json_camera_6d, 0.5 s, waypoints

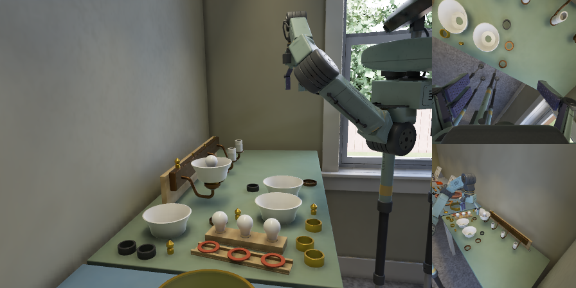R 299 -201 1243, 5 98 21, -25 -19 95, 120. Base. Camera 454, -5 -98 -21
{"arm": {"position": [0.299, -0.201, 1.243], "rotation": [-0.967, 0.096, -0.237, -0.252, -0.192, 0.949], "gripper": 0.120}, "base": [0.000, 0.000, 0.000]}

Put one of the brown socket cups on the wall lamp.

{"arm": {"position": [0.327, -0.081, 1.274], "rotation": [-0.962, 0.099, -0.253, -0.268, -0.189, 0.945], "gripper": 0.120}, "base": [0.000, 0.000, 0.000]}
